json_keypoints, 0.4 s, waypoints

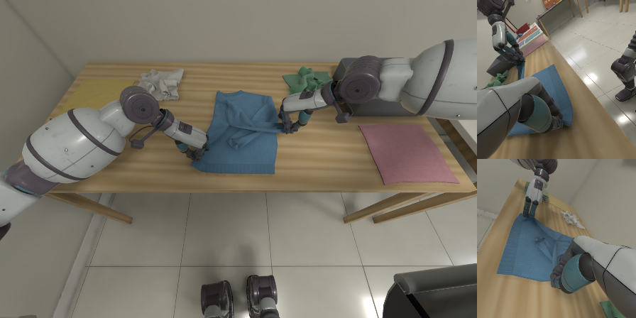R 593 -230 887, 0 0 -100, 58 82 0, 0, tips 20 48 154, 29 59 154, 6 63 155. L 551 111 824, 1 7 -100, 6 100 7, 0, tips 21 -48 154, 28 -62 155, 5 -60 155. Base. Head -6 60. Camera 200 -7 1382, 50 -5 -86, -11 -99 0
{"right": {"points": [592.5, -229.6, 1007.1, 587.3, -237.7, 887.1, 598.8, -221.4, 887.2], "thumb": [20.0, 48.4, 153.8], "index": [28.5, 59.0, 153.6], "middle": [6.2, 62.6, 154.7]}, "left": {"points": [550.0, 101.9, 943.6, 551.4, 120.8, 824.7, 550.2, 100.9, 823.2], "thumb": [20.6, -48.3, 154.3], "index": [28.5, -62.4, 154.8], "middle": [5.1, -60.4, 154.5]}, "base": [0.0, 0.0, 0.000], "head": [-0.106, 1.044]}

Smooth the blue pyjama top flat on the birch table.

{"right": {"points": [592.7, -229.8, 1006.8, 587.4, -238.0, 886.8, 599.1, -221.4, 886.8], "thumb": [24.9, 80.2, 140.3], "index": [28.7, 41.3, 145.7], "middle": [6.9, 53.1, 149.9]}, "left": {"points": [547.3, 65.0, 955.5, 549.4, 101.9, 841.0, 548.3, 82.5, 836.4], "thumb": [25.2, -80.7, 141.0], "index": [28.7, -42.4, 146.1], "middle": [6.7, -50.6, 149.3]}, "base": [0.1, 0.1, 0.000]}
